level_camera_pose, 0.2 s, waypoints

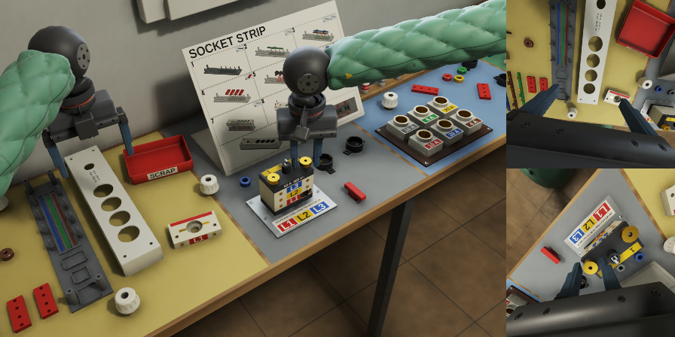R 74 641 730, 0 100 0, -100 0 -4, 33. L -314 546 650, 0 100 0, 89 0 46, 110. Camera 747, -3 67 74, 100 5 0
R519660433500600500400500496033 L421636413500600500589500546110

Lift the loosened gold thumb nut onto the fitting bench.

R519660433500600500407500536012 L421637413500600500589500546110
